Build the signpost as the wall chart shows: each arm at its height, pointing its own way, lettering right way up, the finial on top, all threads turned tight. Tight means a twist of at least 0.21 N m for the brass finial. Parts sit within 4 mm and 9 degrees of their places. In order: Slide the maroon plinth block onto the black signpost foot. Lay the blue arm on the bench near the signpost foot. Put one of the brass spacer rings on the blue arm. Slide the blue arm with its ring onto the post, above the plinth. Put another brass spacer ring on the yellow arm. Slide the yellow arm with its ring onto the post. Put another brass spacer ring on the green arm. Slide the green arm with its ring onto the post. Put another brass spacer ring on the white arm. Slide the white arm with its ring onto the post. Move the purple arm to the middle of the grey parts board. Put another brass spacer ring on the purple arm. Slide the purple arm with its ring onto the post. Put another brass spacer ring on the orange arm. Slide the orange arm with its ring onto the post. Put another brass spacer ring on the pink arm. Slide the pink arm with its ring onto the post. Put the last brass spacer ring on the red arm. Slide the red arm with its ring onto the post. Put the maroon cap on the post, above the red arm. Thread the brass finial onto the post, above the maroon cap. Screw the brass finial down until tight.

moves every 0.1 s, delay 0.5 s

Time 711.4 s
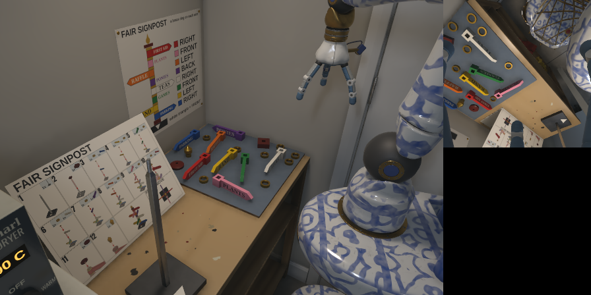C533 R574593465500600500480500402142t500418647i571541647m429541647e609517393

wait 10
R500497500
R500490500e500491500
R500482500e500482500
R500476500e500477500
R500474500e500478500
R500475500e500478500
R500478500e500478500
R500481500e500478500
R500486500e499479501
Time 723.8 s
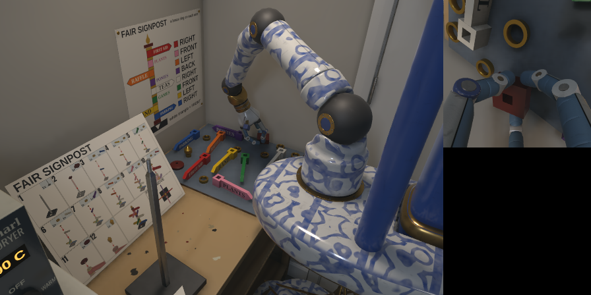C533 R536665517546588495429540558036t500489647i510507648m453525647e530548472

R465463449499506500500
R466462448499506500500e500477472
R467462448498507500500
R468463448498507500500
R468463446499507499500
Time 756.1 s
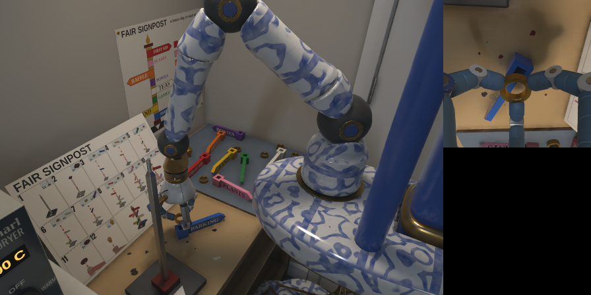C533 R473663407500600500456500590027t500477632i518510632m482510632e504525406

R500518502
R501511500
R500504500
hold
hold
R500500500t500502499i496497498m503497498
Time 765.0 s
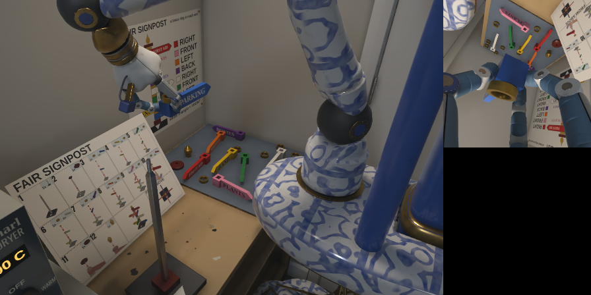C533 R470573404531583547419498558023t500468647i511508647m491508647e528507392

B483534500
B482535500
B482534500
B483532500
B486527500
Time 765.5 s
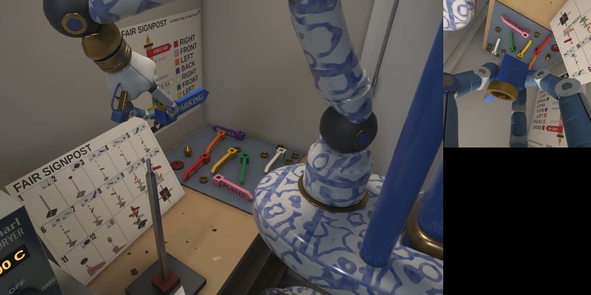C533 R469573393531583546419498558023t500468647i511508647m491508647e528507381

B489522500
B492516500
B495509500
hold
hold
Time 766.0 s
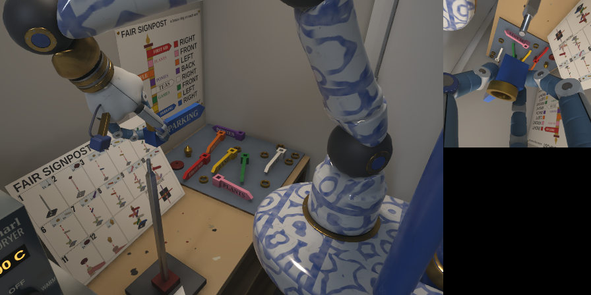C533 R467573373531583547419498558023t500468647i511508647m491508647e526507361

hold
hold
hold
hold
R496504503500501501500
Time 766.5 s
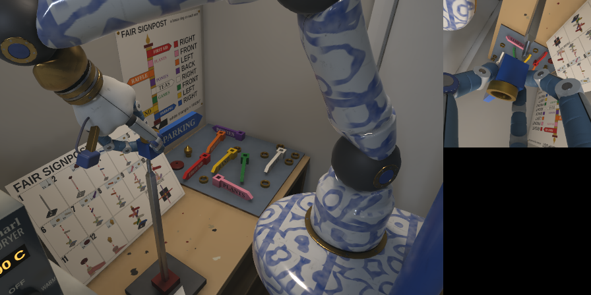C533 R467573365531583547419498558023t500468647i511508647m491508647e525507353

R493508506500502502500
R495512505500502501500
R498513502
R500515500
R500518500
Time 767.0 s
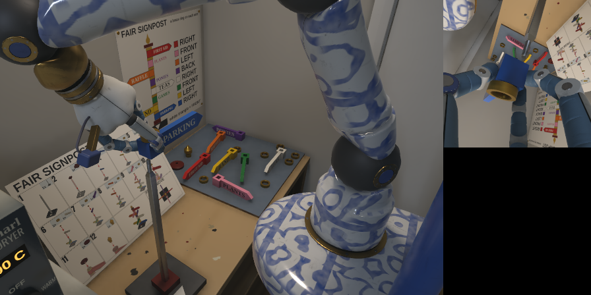C533 R467573365531583546419498558023t500468647i511508647m491508647e525507354

R500520500
R500520500
R501521500
R501523500
R500531500
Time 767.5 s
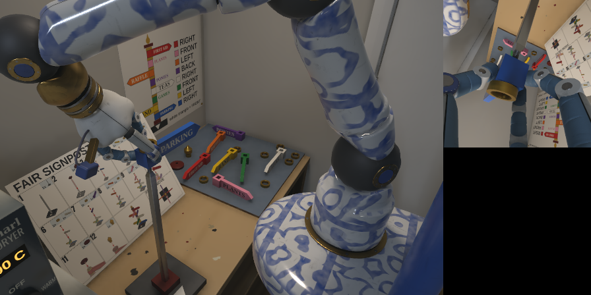C533 R465580367531583546420497560023t500468647i511508647m491508647e523509353

R500541501
R500549501
R500554501
R500557500500500501500
R501557500
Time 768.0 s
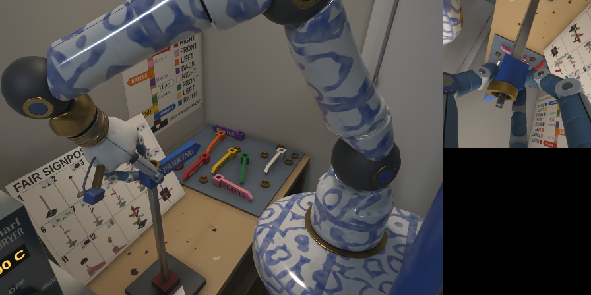C533 R465592367531583546420497560023t500468647i511508647m491508647e520510353

R500557500
R500557501
R500557501
R500556500
R500554500
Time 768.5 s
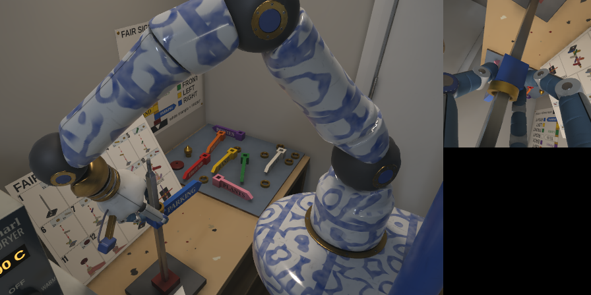C533 R465619367532583546420497560023t500468647i511508647m491508647e511518350

R500550500
R500538500
R501525501
R501512501
R500504500
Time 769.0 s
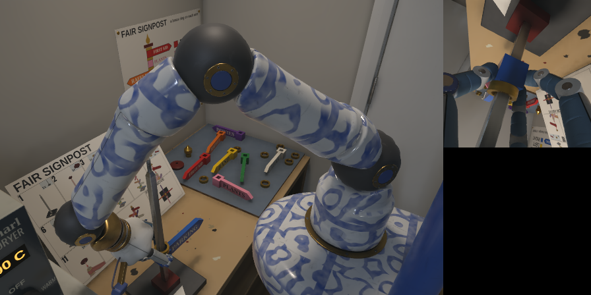C533 R465649367532583546420497560023t500468647i512508647m491508647e497533346

hold
hold
R500500501t500478500i497496500m498495499
Rt500474500i496495500m497493498
Rt500471500i495494500m497492498
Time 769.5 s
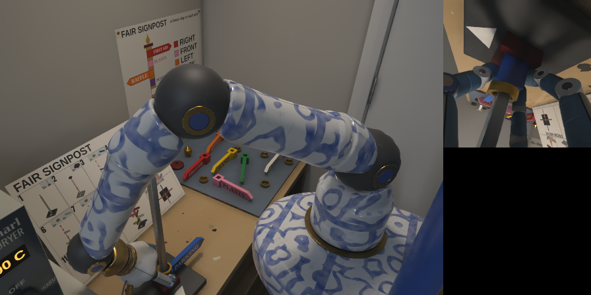C533 R465664367531583546420497560023t500468647i512508646m491508647e491545343

Rt500485499i496494499m497492498
Rt500501500m497492499
Rt500508500i499495496m498493499
Ri502497497m500494500
hold
hold
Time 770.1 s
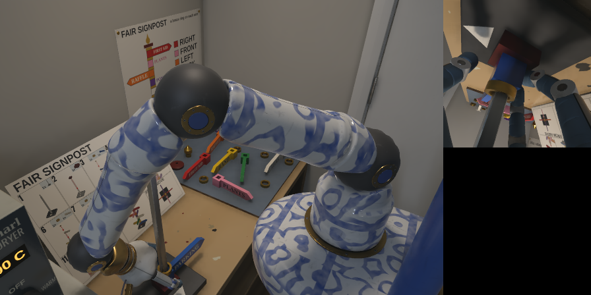C533 R465664367531583546420496560039t500440647i509506648m489506646e491545344

R501487499
R500472500
R500453500t500501500i499501501m501501499
R500440500
R500432500
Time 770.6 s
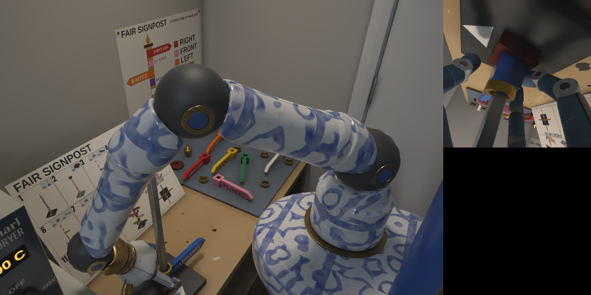C533 R465664368531583546420496560036t500446647i510506646m489505647e491545344

R501443501t500499500
R500469501
hold
hold
hold
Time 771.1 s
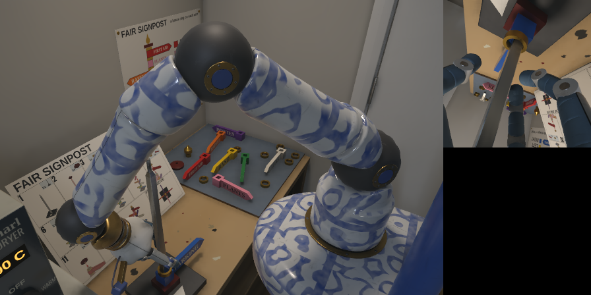C533 R464643367530584546420496560035t500447647i510506647m490505646e498532346

R500488500
R500474500
R501457500
R500444500
R500436500
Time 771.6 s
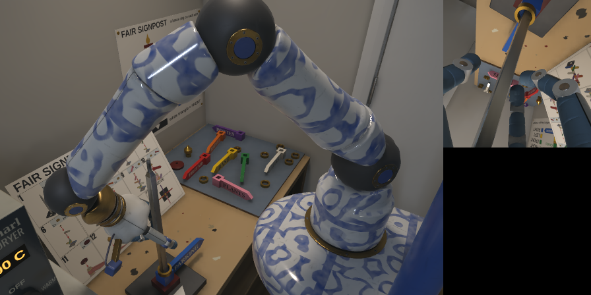C533 R464632368531583546420497560036t500446647i510506647m490506646e504524348

R500432501
R500431501
R500432501
R500436500
R500442500
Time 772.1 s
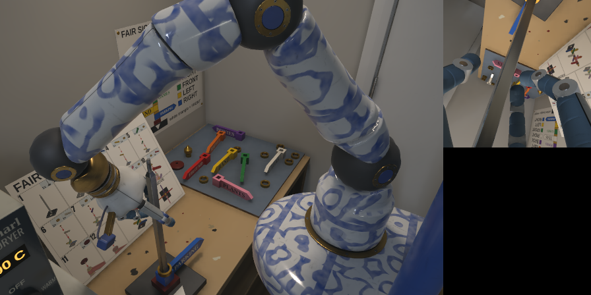C533 R464612367530584546420496560036t500446647i510506647m490506646e511517350

R501456501
R501471501
R500486500
R499496500
hold
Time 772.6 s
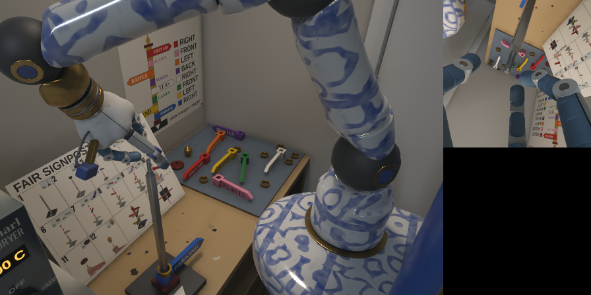C533 R464577368530584545420496560036t500446647i510506647m490506646e523509354

R500500501500500500500
R500501502500499500500t500507499i507504495m493504496
R499506510499495501500t500517492i519511488m481511489
R498513522497491502500t500520487
R498522538495485502500t500514489i512506491m488507491
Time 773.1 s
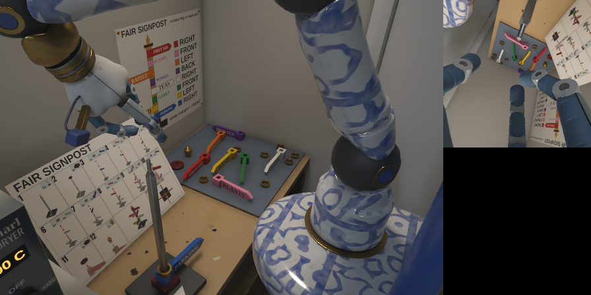C533 R464567368531583546420496560036t500446647i510506647m490506646e524508354

R499530550494479503500
R501534557493476503500t500502497
R503535560493475503500
R505535560493475503500t500500499
R507536561492476502500
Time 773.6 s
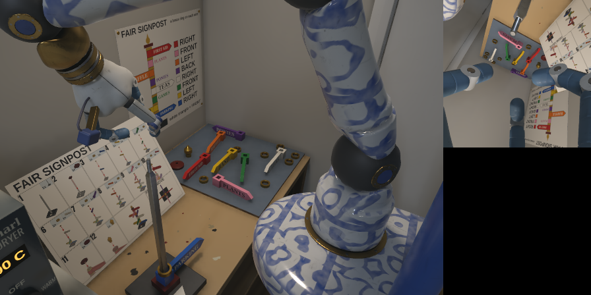C533 R463571374525585546415497553046t500465637i525515636m475515636e526506356

R509535561492477501500
R511535561493477501500
R513536560493477500500
R515535561493478500500
R516535561494478499500
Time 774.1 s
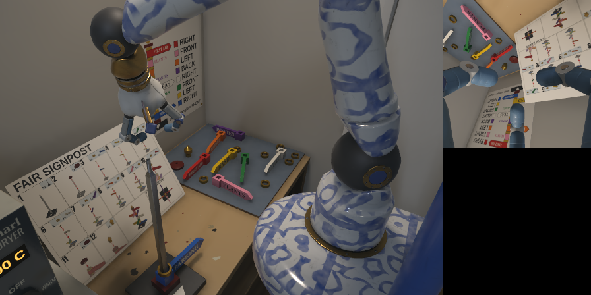C533 R464590404504591541401498513047t500469633i527515633m473516633e535502366

R518535560495479499500
R521536559495480498500
R522535560495480498500
R524535559495481498500
R526535558495481497500
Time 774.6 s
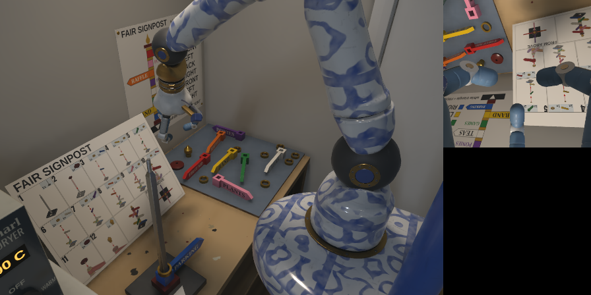C533 R469609435492596527404499473047t500469633i527515633m472516633e532504379

R528535557496482497500
R530535556497482497500
R532534554497482497500
R533534553497483496500
R535534552498484496500
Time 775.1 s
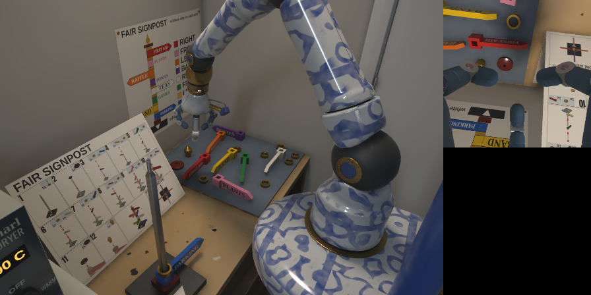C533 R480627465489599513419499441047t500469633i527515633m472516633e529515405

R537533551498484496500
R538531546499485496500
R536528540499486497500
R528521530500490498500
R519514520501494498500
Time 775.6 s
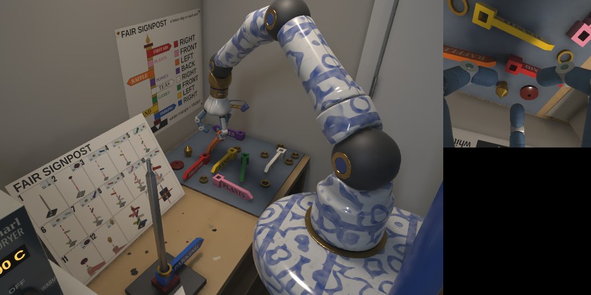C533 R496645494494600503442499419047t500469633i527515633m472516633e535536431

R509507510501497499500
R503502503
hold
hold
hold
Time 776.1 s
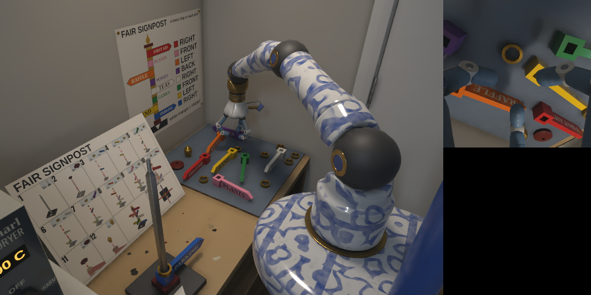C533 R513659514499600499462499407047t500469633i527515633m472516633e542563445

R500510500500500499500
R500521499
R499532499
R500535500
R500531500
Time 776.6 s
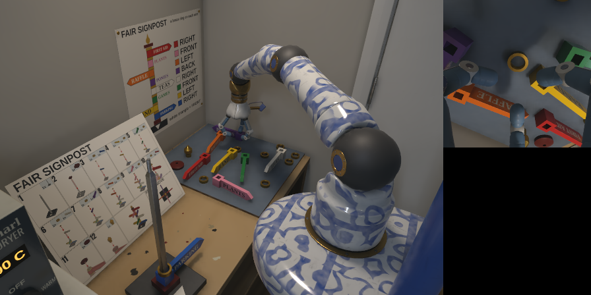C533 R514660516500600500464500407047t500469633i527515633m472516633e542566446

R500521500
R500510500
R500504500
hold
Rm500499500
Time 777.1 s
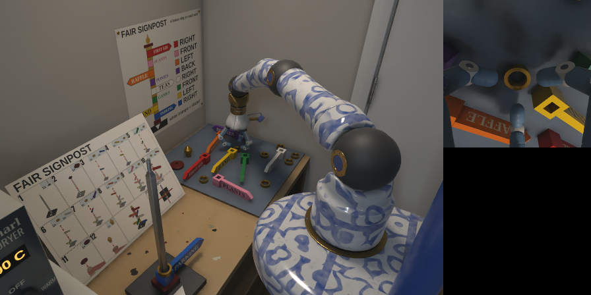C533 R514675515501600499464499407047t500469633i527515633m472516633e541578447

Rt500501500i498499500m502498500
Rt500507500i493496500m507495500
Rt500511500i490494500m510494500
Rt500510500i490495500m510494500
Rt500504500i496498500m504498500
Rt500498499m501500499
Rt500501498i496498497m504498497
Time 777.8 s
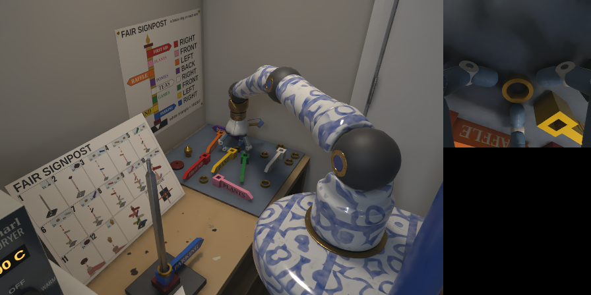C533 R514677515500600500464500407047t500469633i527515632m473516632e541580447

Rt500504497i492496495m508496495
R500498500t500506497i492495495m508495495
R500488500i493496496m507496496
R499476499500501500500
R498467496500506500500
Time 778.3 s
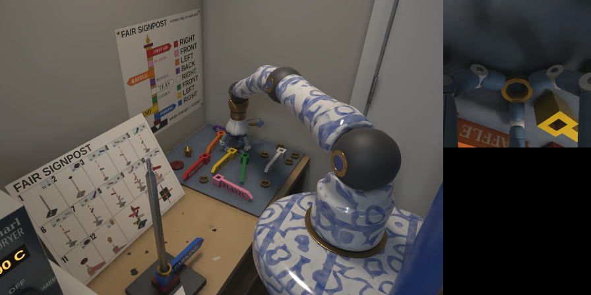C533 R514677516501600500464500407029t500477633i519511633m481511633e541580447

R497465493500512500500
R495473489500520500500
R492484485500528500500e491473492
R491492482499533500500e486478490
R491495481499534500500
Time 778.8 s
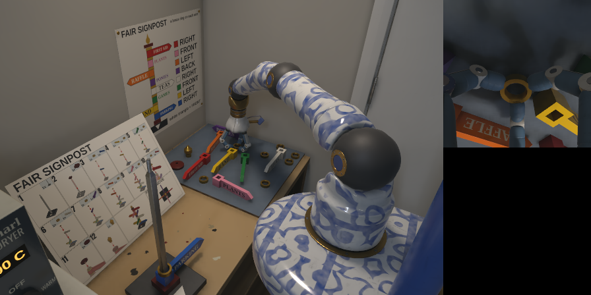C533 R514673515501600500463500407027t500478631i518510631m482510631e541576447

R493497484500527500500
R496498489500518500500
R498499495499509500500i493495496m506495496
hold
hold
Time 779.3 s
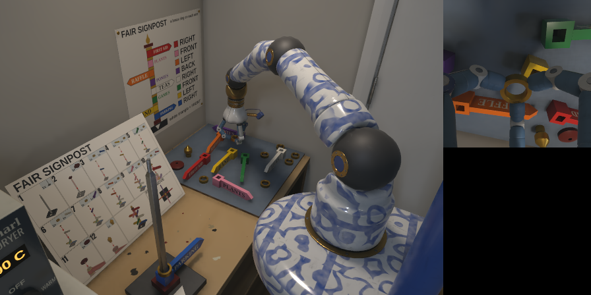C533 R511661509500600500430501429027t500478631i518510631m482511631e538559443

hold
R501510499
R501520499
R500523499
R500519500
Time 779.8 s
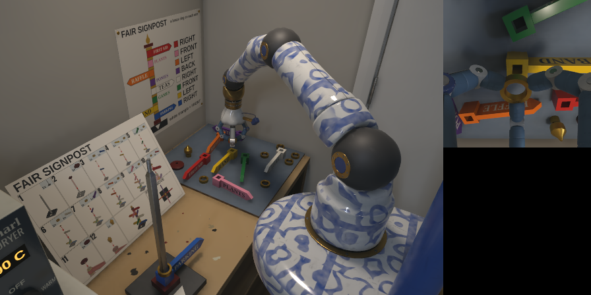C533 R509661504500600500412500452027t500478632i518510631m482510631e535555440

R500511499
hold
R500500500
hold
Rt500503498i496496497m505496497
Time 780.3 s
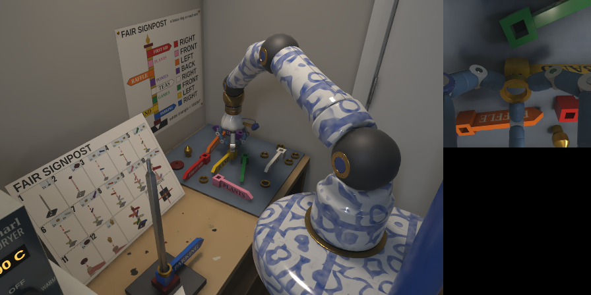C533 R509667504500600500412500452027t500478632i518510631m482510631e535559442

R500500500t500501499i498499499m502499499
Rt500499500i500501500m499500500
Rt500499500i501501500m499501500
R500497500t500498500i502501500m498501500
R500487500501500499500t500498500i502501500m498501500
R500478499504500498500t500495500i505503500m495503500
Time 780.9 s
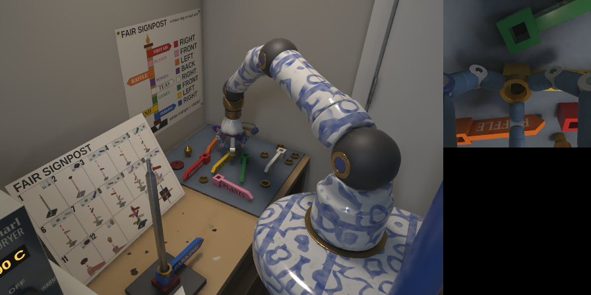C533 R509670504500600500412500452027t500477632i518510631m482510631e534561442

R500479498510500494500t500494500i506504500m494504500
R501485496517500489500t500496501i506503501m495503501
R500491494524500484500t500498501m497502501
R501493493529501481500
R500494495526501484500i501501500
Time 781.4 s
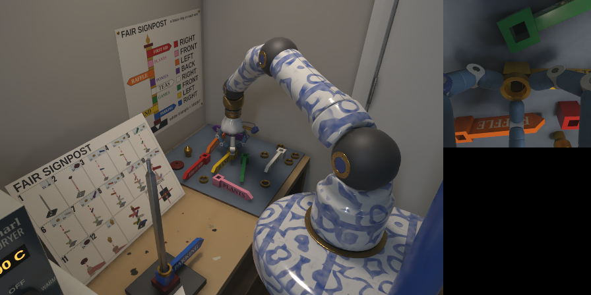C533 R509667504501600501412501452033t500474632i520512632m479511632e534556440

R499495498519500488500
R500498500510500493500
R500499500
hold
hold
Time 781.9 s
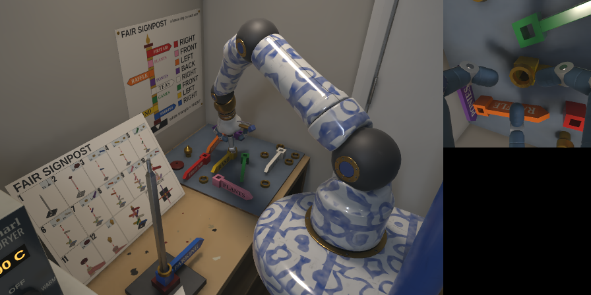C533 R511661503520592533416533458045t500469633i527515633m474515633e516547426

Rt500507501i493496503m507496503
Rt500512505m497502504
Rt500512505i493496503m495503505
Rt500514503i492496503m492505505
Rt500517498i492496502m493504504
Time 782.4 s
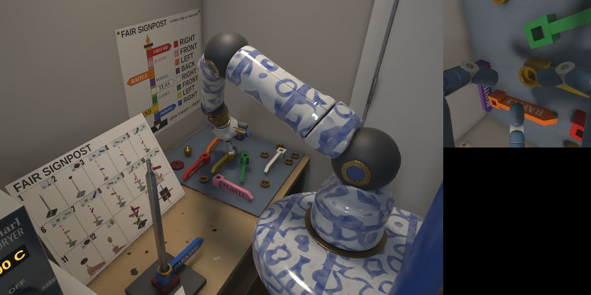C533 R511659503529583548420549465046t500469633i527516633m473515633e503551415

Rt500514498i492495502m494504504
Rt500508499i492495501m494503503
Rt500503501i492495501m495503503
Rt500500502i492495501m495503503
Rt500499502i494497501m495503503
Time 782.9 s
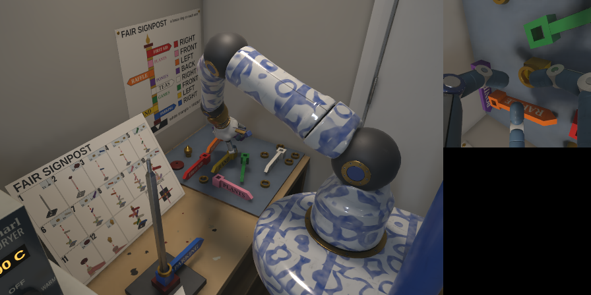C533 R511659503530583548420549465032t500486638i518511637m469518639e502551415

Rt500498503i497498503m495503503
Rt500497505i500500503
R501501499t500495506i501501504
R504506497t500494505
R508513494t500496503
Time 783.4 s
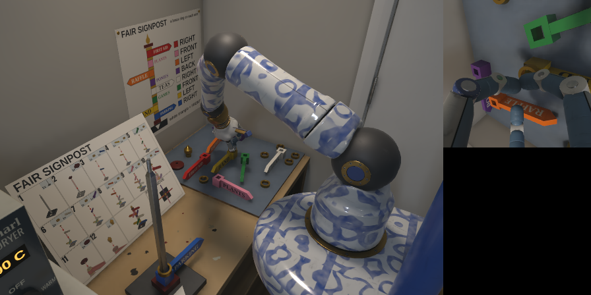C533 R511659503530583548420549465024t500496638i509505641m461523644e502551415

R507520495
R503524497
R500522500
R498515501
R498507501
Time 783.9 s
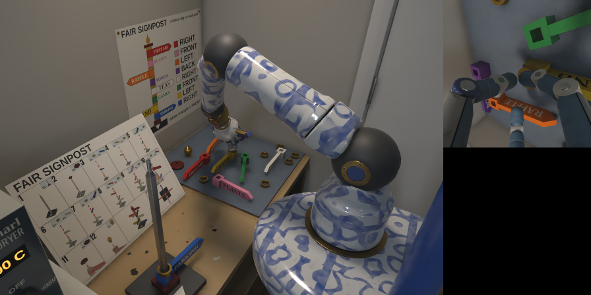C533 R511660502530583548420549465032t500490645i510506646m456525647e502551415

hold
R500500500
hold
R500500500m509495500
Rm514492500
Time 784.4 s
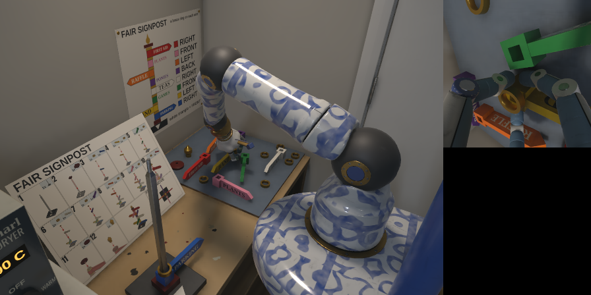C533 R513671501530583548420549466033t500488646i510506647m456525647e500559417

Rm514492500
Rm512493500
Rm513493499
Rm514493498
Rt500501501i500502500m513493498
Rt500502500i499503499
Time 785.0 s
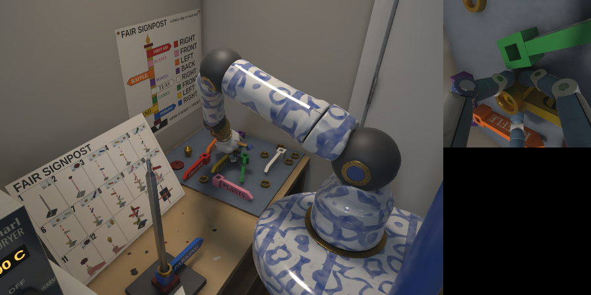C533 R513671501530583548420549465028t500488646i510506647m463521647e500560417

Rt500504499i497505498
Rt500506498i495505498
hold
hold
R500497500500500503500
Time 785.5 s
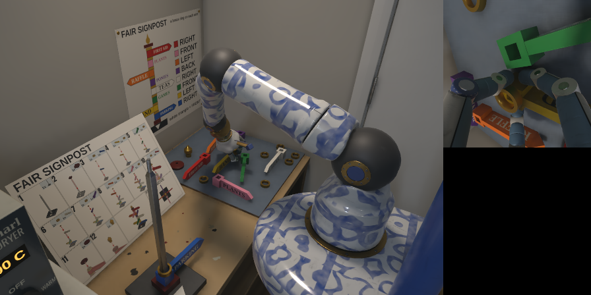C533 R512671501529583548420549466025t500487648i512505647m470517648e500559417

R501492500499500505500
R501484501
R499476500
R494467497
R490461492
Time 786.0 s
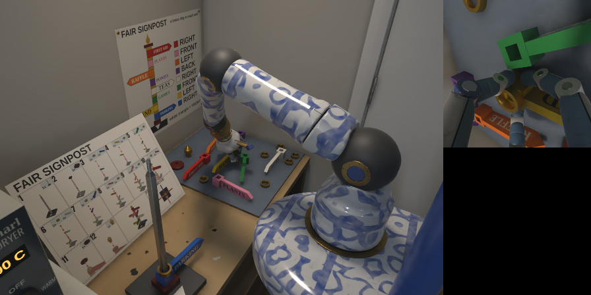C533 R513671501529582548420549466024t500488648i511507646m470518649e500559417

R482461486500501500500
R473464479
R463466471500501500500e490479466
R458466463
R457465458500501500500
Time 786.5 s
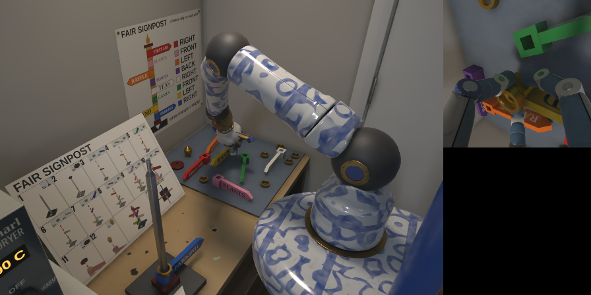C533 R512661501526584548418545465025t500489647i511508646m469519649e504549416

R458465455
R460465453
R462464451499501499500
R465464449499502499500
R468464447
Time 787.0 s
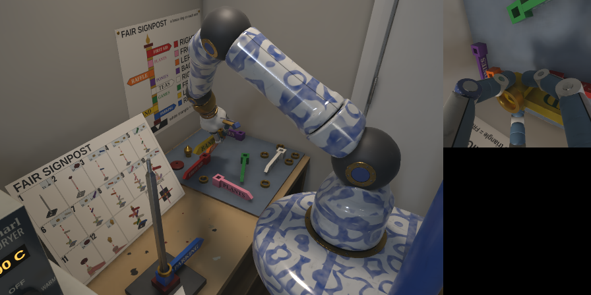C533 R494640486525584548417544466025t500489647i511508646m469519649e501534396

R471465446
R473465444500501500500e509487466
R476465443
R479465441500502499500
R483465441
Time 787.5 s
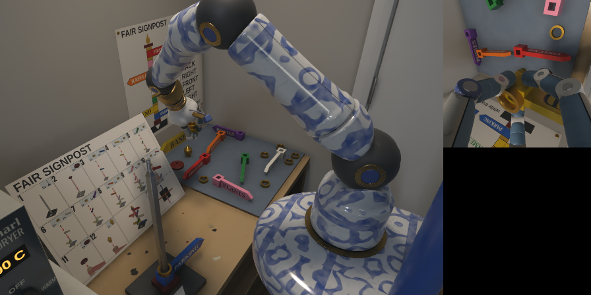C533 R475622460526584547417545467025t500489647i511508646m469519649e503524377

R485465440
R488466438499501500500
R492467438
R495468437
R498468437500502499500
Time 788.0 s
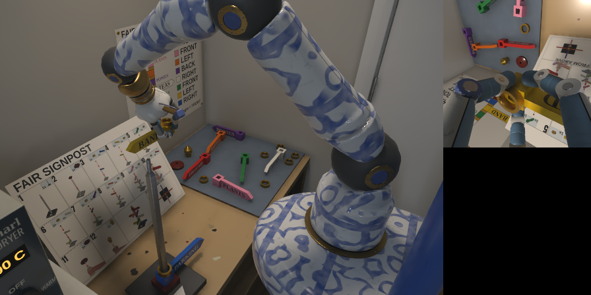C533 R464605434527584547416545468025t500489647i511508646m469519649e509517364

R501470436e513496480
R505473437e512497481
R507478444
R508483454499502499500
R506490466
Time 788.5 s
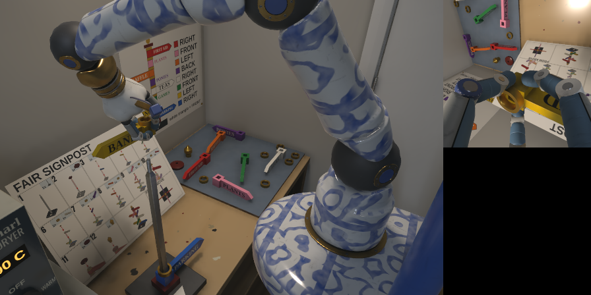C533 R459588402527584547416544469024t500490647i511508646m469519649e518512353

R505495477
R503498488
R501499496500500500500
hold
hold
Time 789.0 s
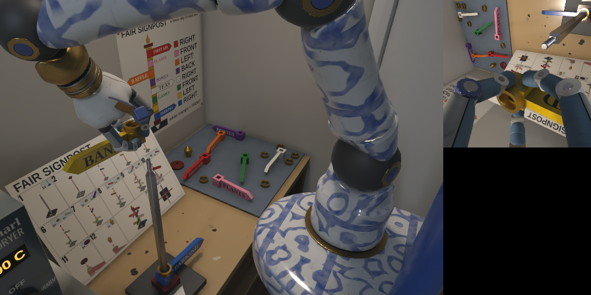C533 R462575372528584546415544471024t500490647i511508646m469519649e525509345

R509500496
R517501492
R518503491501499499500
R512507494
R505511497
